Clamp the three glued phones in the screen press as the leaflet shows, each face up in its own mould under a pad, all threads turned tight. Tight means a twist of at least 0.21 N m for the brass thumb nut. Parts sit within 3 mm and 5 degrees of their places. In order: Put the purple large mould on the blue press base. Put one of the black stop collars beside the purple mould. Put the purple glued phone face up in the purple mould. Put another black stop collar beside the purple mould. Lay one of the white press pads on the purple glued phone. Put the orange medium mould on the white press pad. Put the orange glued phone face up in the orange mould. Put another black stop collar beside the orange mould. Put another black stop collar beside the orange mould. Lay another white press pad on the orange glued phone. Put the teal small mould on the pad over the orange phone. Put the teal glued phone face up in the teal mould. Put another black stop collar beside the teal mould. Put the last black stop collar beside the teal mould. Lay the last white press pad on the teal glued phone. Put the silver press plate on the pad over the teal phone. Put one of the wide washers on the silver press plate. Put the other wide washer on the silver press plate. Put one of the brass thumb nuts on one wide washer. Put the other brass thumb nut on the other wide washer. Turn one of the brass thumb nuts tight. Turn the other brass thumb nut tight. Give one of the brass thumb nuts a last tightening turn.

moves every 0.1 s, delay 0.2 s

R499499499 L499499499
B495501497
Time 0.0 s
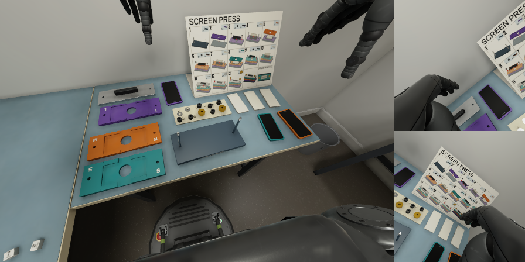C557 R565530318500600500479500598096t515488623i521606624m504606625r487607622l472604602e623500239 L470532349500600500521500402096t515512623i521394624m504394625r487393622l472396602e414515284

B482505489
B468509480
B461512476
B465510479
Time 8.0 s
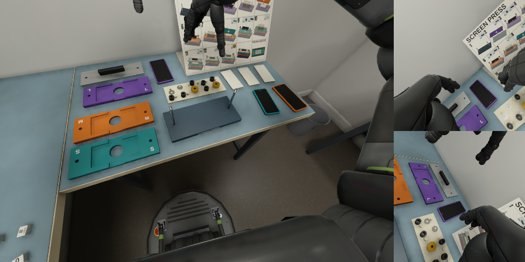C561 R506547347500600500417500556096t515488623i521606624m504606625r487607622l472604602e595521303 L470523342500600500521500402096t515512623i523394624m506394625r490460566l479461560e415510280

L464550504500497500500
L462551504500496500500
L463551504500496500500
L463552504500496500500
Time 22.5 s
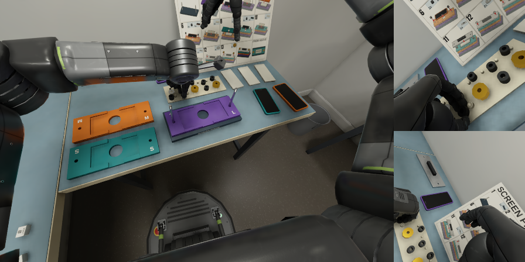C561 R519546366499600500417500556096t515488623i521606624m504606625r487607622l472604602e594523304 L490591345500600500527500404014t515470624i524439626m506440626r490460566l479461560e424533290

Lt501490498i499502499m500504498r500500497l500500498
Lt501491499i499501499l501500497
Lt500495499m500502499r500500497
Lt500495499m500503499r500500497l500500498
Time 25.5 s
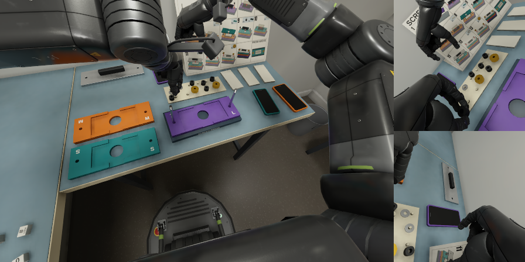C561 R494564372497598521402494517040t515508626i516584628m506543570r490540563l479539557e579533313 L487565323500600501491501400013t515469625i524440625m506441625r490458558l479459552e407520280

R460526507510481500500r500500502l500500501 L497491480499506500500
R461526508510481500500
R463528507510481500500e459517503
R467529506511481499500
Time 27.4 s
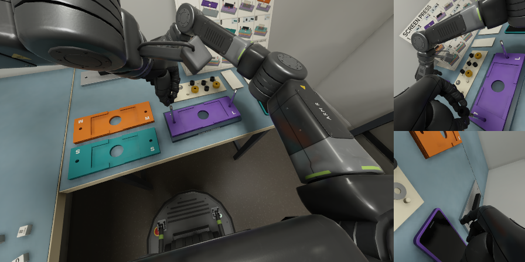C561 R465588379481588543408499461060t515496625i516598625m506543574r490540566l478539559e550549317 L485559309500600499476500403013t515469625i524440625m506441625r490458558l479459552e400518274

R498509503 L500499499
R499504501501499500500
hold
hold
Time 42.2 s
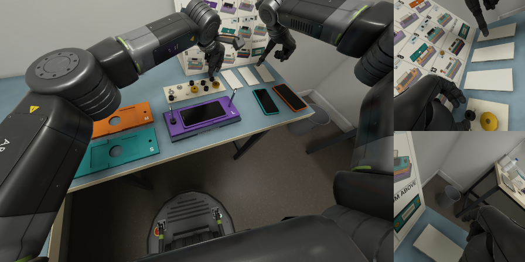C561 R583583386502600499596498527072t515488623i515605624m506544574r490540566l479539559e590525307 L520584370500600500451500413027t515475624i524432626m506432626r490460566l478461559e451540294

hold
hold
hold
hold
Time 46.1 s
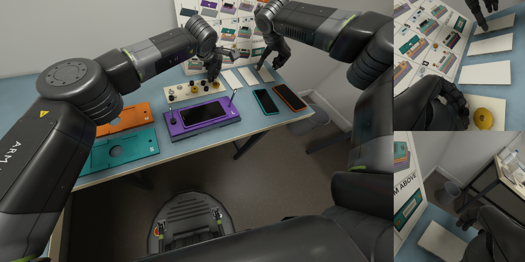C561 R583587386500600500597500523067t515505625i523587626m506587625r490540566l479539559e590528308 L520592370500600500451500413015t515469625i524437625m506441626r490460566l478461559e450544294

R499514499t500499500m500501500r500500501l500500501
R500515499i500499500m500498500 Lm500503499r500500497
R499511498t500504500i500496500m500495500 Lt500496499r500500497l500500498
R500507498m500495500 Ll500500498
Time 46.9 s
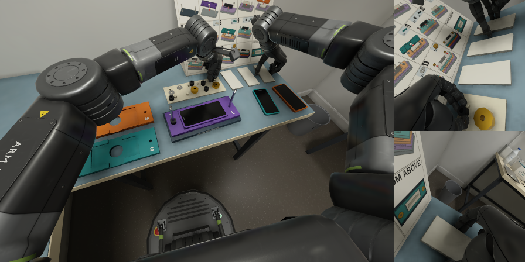C561 R583593386500600500597500523058t515509625i524582626m507582625r490540566l479539560e590531308 L520592370500600500451500413013t515468624i524438626m506440625r490460560l479460554e450544294

Rt500504500i500495500m500495500
Rt500505500i500494500m500495500 Lt499496499r500499499
Rt501500500i500499500m500495500
Rt500504500i499498500m500499500r500500499
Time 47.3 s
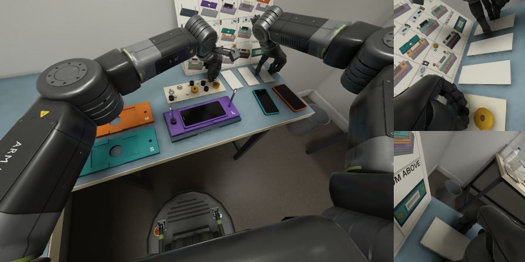C561 R583593386500600500597500523052t515510625i524577626m507577625r490540566l479539560e590531308 L520592370500600500451500413013t515468624i524438626m506441625r490459558l478459553e450544294

Rt501509499i499496499m500498499r500500497l501501498
Rl501500497
Ri500495499m500496499r500500497l501500497
Rt501509500r500500497l500500497
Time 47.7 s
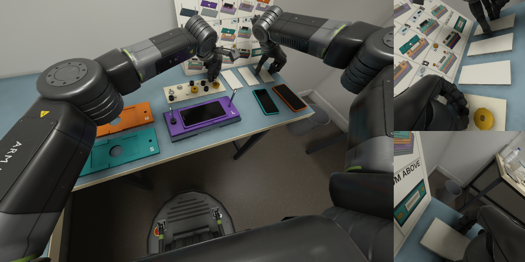C561 R583593386500600500597500523051t515511624i524576626m507576625r490540565l479539559e590531308 L520592370500600500451500413013t515468624i524438626m506440625r490459558l478459553e450544294

hold
Rr500500497l500500498 L499498498
Rr500500497l500501498 L499494498
L499487498
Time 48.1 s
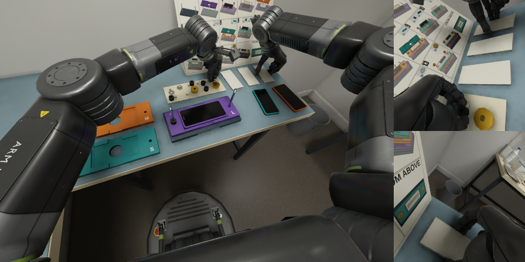C561 R583593386500600500597500523050t515511624i524576625m507576625r490540561l479539555e590531308 L520592370500600500451500413013t515468624i524438626m506440625r490459558l478459553e450544294

L500476498500501500500r499499499
Rr500501499l500501498 L501468493500503500500t500495499i499502499
L506464478500505500500t500497499i499501499m500501499r500499500
L511465461500507500500r500500501
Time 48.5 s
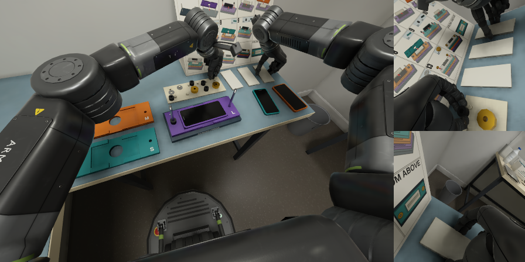C561 R583593386500600500597500523050t515511624i524575625m507576625r490540559l479540554e590531308 L520586370500600500450500413013t514468624i524440625m506441625r490458558l478459553e450542294

Rr499501499 L515466450501509500500l500500501e480477498
L516469447500509500500t500496499i500502500m500502500r500500501e484471496
L516471446500509500500t500495499i500503500m500503500e488471495
L516472446499509500500m500503499l501500500
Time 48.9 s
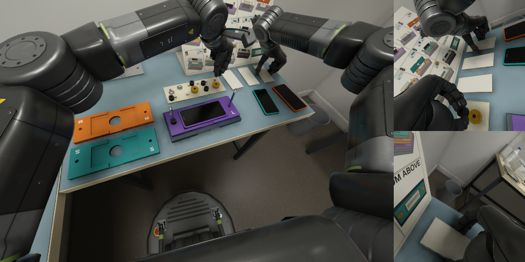C561 R583593386500600500597500523050t515511624i524575625m507576625r490541558l478541552e590531308 L524574356500600501442500418013t514468624i523439625m506440625r490458558l478459553e445535294

R499501499 L516471447499509500500t500494499i500504499m500504499r500500499l501500499e495476494
L514474452499507500500e497472492
L511479462500506500500e501475493
L507487475500504500500t501493498
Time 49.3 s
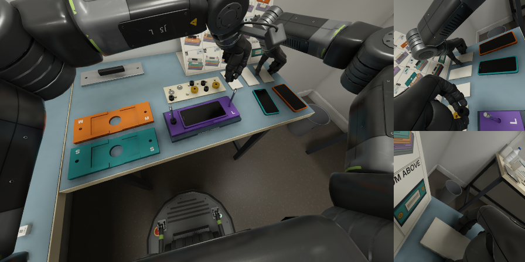C561 R583593386500600500597500523049t515511624i524575625m507576625r490542558l478541552e590531309 L531562335500600500433500426013t514468624i524440625m507441625r490458558l479459553e440521291

L503493487t501494499i499502500
Lt501496499m499502499
Lt500496499r500500501l500500501
hold
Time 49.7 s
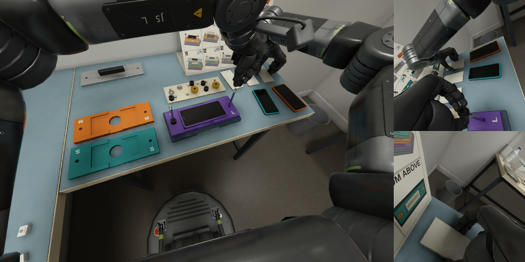C561 R583594386500600500597500523049t515511624i524575625m507576625r490542558l478541552e590531309 L533560328500600500430500428013t515468624i524439626m507441625r490458558l479459553e440517290

Lm500502499
hold
L500499500
hold
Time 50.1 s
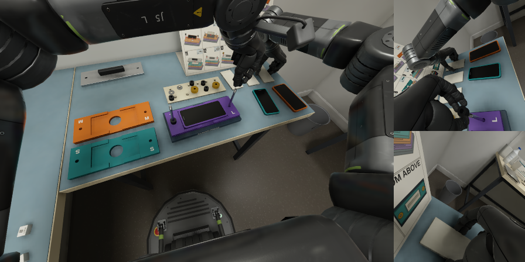C561 R583594386500600500597500523049t515511624i524575625m507576625r490542558l478541552e590531309 L533559328500600500430500428013t515468624i524439626m506441625r490458559l478459553e440517290

hold
hold
L498505500
L498511501
L497514501
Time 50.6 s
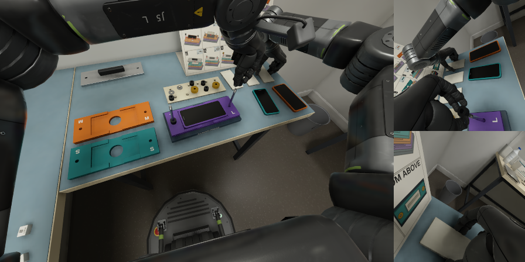C561 R583594386500600500597500523049t515511624i524575625m507576625r490542558l478541552e590531309 L534559329500600500430500428013t515468624i524439626m506441625r490458559l478459553e440518290

L498511500
L499507499
L499505499
L499504499
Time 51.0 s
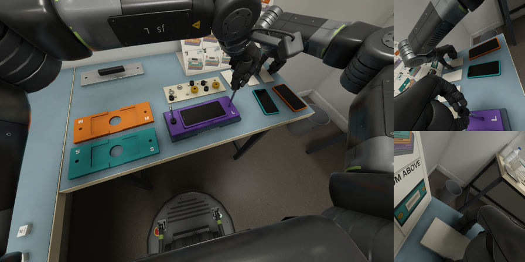C561 R583594386500600500597500523049t515511624i524575625m507576625r490542558l478541552e590531309 L533564329500600500430500428013t515468624i524439626m506441625r490458559l478459553e440520290

L499504499
hold
hold
hold
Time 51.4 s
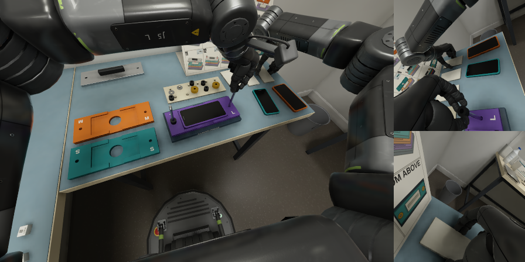C561 R583594386500600500597500523049t515511624i524575625m507576625r490542558l478541552e590531309 L533566329500600500430500428013t515468624i524439626m506441625r490458559l478459553e439521291

L499506499
L499514499
L499524499
L499529500
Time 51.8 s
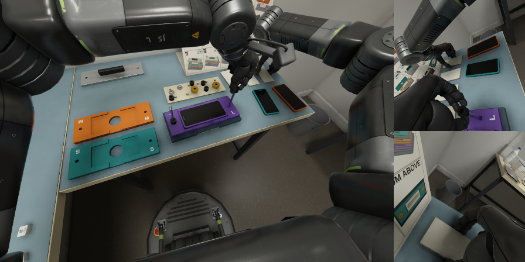C561 R583594386500600500597500523049t515511624i524575625m507576625r490542558l478541552e590531309 L533568329500600500430500428013t515468624i524439626m506441625r490458559l478459553e439521291

L499533499
L500532499e500522505
L500525499e501524505
L500517499t499497499i500502499e500521504
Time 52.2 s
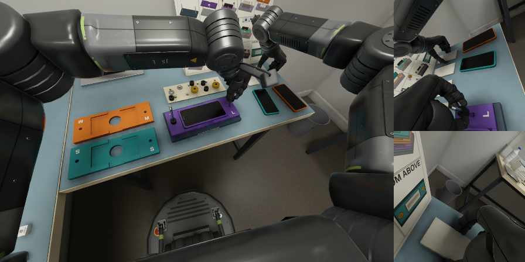C561 R583594386500600500597500523049t515511624i524575625m507576625r490542558l478541552e590531309 L533579329500600500430500428013t515468624i524439626m506441625r490458559l478459553e439526292

L499509499t500499500i500501500m500501500e500513502
L499505499t500501500i500499500m500499500
Li500498500m500498500
L499498499t500502500i500497500m500498500
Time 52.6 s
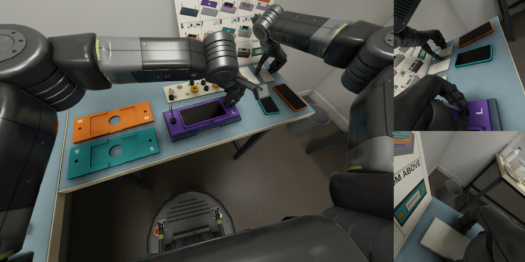C561 R583593386500600500597500523049t515511624i524575625m507576625r490542558l478541552e590531308 L533585329500600500430500428014t514469625i524439626m506441625r490458559l478459553e439533293

L499492499t500502500i500497500m500497500
L499483499t500506500i500493500m500493500r500500501l500500501
L500467499t501504500i500495500r500500502
L500454499t501500500i500499500m500498500r500499503l500500503
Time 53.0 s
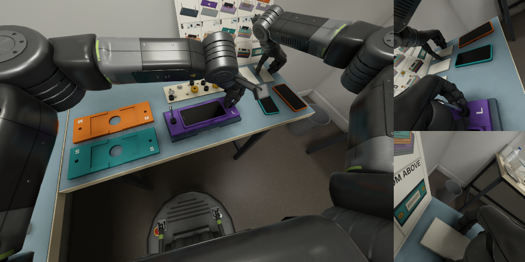C561 R583593386500600500597500523049t515511624i524575625m507576625r490542558l478541552e590531309 L533583329500600500430500428021t514472625i524435626m506437625r490458559l478459554e439532293

R499497498 L500443499500499500500t501504500i500496500m500495500r500499503
R498492497500499499500 L497441499500496500500t500509500i500491500m500490500r500500502e504458489
R492483492500496499500e503489496 L489446497500491500500t500515500i500485500m500485500r500500502l500500502e498457487
R484475486501493499500e508483492 L477456495500485500500t500517500i500483500m500483500e489461486
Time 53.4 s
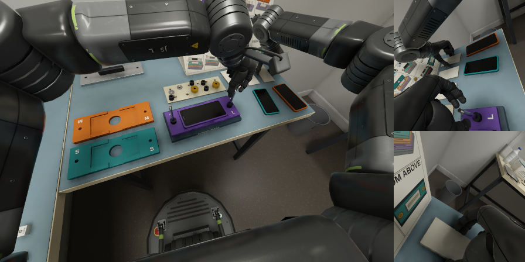C561 R582593386500600500597500523049t515511625i524575625m507576625r490542558l478541552e590531308 L533567329500600500431500428029t515475625i524431626m506431625r490457562l478459556e439526292

R472469475501487500500e513480489 L461478492500483500500t500518500i500483500m500482500r500501502
R463470467500483500500e516481486 L448499491500483500500t500518500i500483500m500482500l500501501
R458470464499481500500e516483486 L441512491500484500500t500517499i499486500m500482500
R457470463499480500500e511483487 L440513490500484500500t500513498i499491499r500501501e453508490
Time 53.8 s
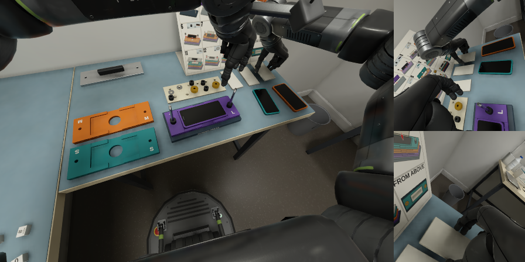C561 R575585380501600501594499534049t515511625i524575625m507576625r490542558l478541552e593525306 L523554327500600500445500417071t515496625i524410626m506410626r490458564l478459558e435511287

R457471463499480500500e509484488 L441514490500484500500i500493498l501501501
R457469462500479500500e504482490 L441513490500484500500i500496499m500498500r500501501
R457470462500480500500 L441513490500484501500
R457469462499480501500 L440513489499484501500
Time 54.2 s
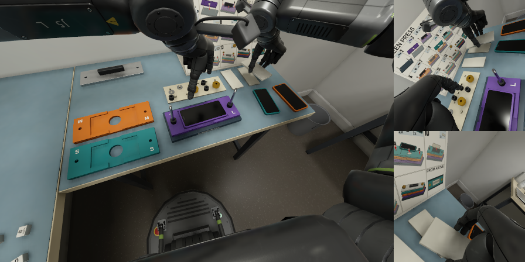C561 R560574366501600500582499557049t515511625i524575625m507576625r490542558l478541552e599519300 L502559324501600501463501407096t515511623i524396625m506395626r490459565l478461559e417513282

R457470463499480501500 L440514489499484501500
R457470463499480500500e493483496 L441514490500484500500
R456471462500480500500e491481496 L440514490500484500500
R456470462500480500500e487480497 L440513490500484500500
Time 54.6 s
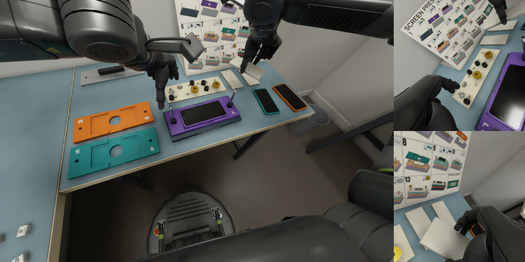C561 R543562351501600501562499578049t515511625i524575625m507576625r490542558l478541552e599511297 L477565320500600500486500401096t515512623i524395624m506395626r490460566l479461560e397516271

R457470462499480500500e487481497 L440513490500484501500
R458471463499480500500e485482498 L441513490500485501500
R459474464499479500500e485484499 L441514490500484501500
R460479465500479501500e485486499 L443516490500484500500
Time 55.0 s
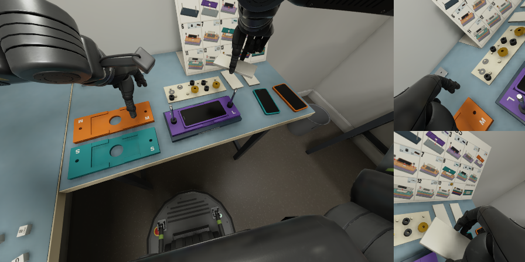C561 R529553339501600501543499590049t515511625i524575625m507576625r490542558l478541552e595505296 L458570317500600501504501400096t515512623i524395624m506395626r490460566l479461560e387519262

R464489468500478501500e489492501 L450525491500483500500
R470501473499478501500e492498503 L460534493500483500500
R478516480499478500500 L476534496500485501500
R484529485499479500500 L489528498500490501500
